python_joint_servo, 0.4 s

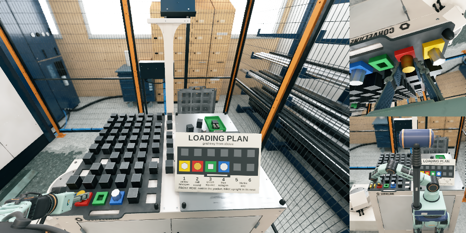R joints -90 58 -29 82 -17 36 91, 372 547 50, 58 -1 -82, 2 100 1, 35. Torso joints 447. Base. Camera 9 131 705, 84 -4 -54, -5 -100 0
arm.servo_j([-1.576, 1.010, -0.508, 1.438, -0.303, 0.620, 1.584])
arm.gripper.move(0.035)
torso.move(0.447)
base.move(0.000, 0.000, 0.000)

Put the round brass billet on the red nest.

arm.servo_j([-1.576, 1.011, -0.507, 1.437, -0.303, 0.621, 1.584])
arm.gripper.move(0.046)
